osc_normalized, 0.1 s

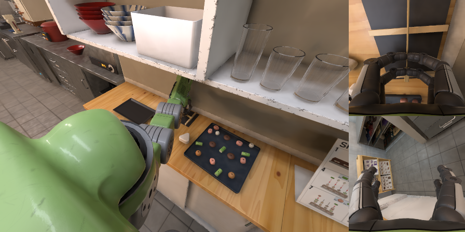R 215 -615 101, -44 -61 -66, -1 74 -68, 126, tips 18 -74 147, 18 74 147, -18 74 147, -18 -74 147. L 600 534 22, 0 -5 -100, 99 12 0, 0, tips 18 7 130, 18 -7 130, -18 -6 129, -18 5 128. Base. Head 48 44. Camera 89 62 674, 48 53 -69, 74 -67 0

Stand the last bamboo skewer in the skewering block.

[0.000, 0.000, 0.000, 0.000, 0.000, 0.000, -1.00, 0.000, 0.000, 0.000, 0.000, 0.000, 0.000, 0.000, 0.000, 0.000, 0.000, 0.000, 0.000, 0.000, 0.007, 0.048, 0.000, 0.000, 0.000, 1.00, 0.000, 0.000, 0.000, 0.000, -0.003, 0.006, 0.000, -0.006, 0.007, 0.000, 0.008, 0.004, 0.000, 0.000, 0.000, 0.000, 0.000]
